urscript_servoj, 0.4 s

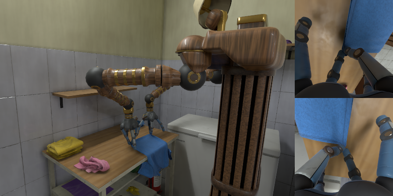R joints 40 90 -120 110 84 -63 110, 574 -169 56, -8 0 -100, 77 -64 -6, 0, tips 0 -10 181, 116 0 177, 0 8 183, -116 0 177. L joints 32 90 -119 108 85 -63 133, 571 95 55, -8 -1 -100, -56 -83 5, 0, tips 0 11 182, 116 0 177, 2 -7 182, -116 0 177. Torso joints 380. Base. Camera -207 993 592, 57 -80 -17, -81 -58 3
servoj([0.7003, 1.5790, -2.0906, 1.9272, 1.4597, -1.1075, 1.9253]) # right
rq_move(255) # right
set_thumb([0.000, -0.010, 0.181]) # right
set_index([0.116, 0.000, 0.177]) # right
set_middle([0.000, 0.008, 0.183]) # right
set_ring([-0.116, 0.000, 0.177]) # right
servoj([0.5533, 1.5700, -2.0799, 1.8893, 1.4825, -1.0985, 2.3193]) # left
rq_move(255) # left
set_thumb([0.000, 0.011, 0.182]) # left
set_index([0.116, 0.000, 0.177]) # left
set_middle([0.002, -0.007, 0.182]) # left
set_ring([-0.116, 0.000, 0.177]) # left
set_torso([0.380])
set_base([0.000, 0.000, 0.0000])

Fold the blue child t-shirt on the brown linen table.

servoj([0.6893, 1.5728, -2.0826, 1.8898, 1.4599, -1.1086, 1.9029]) # right
set_thumb([0.000, 0.003, 0.174]) # right
set_index([0.116, 0.000, 0.176]) # right
set_middle([0.000, -0.012, 0.173]) # right
set_ring([-0.116, 0.000, 0.176]) # right
servoj([0.5446, 1.5617, -2.0690, 1.8476, 1.4865, -1.1097, 2.2919]) # left
set_thumb([0.000, -0.004, 0.174]) # left
set_middle([0.000, 0.012, 0.173]) # left
set_base([0.000, 0.000, 0.0002])
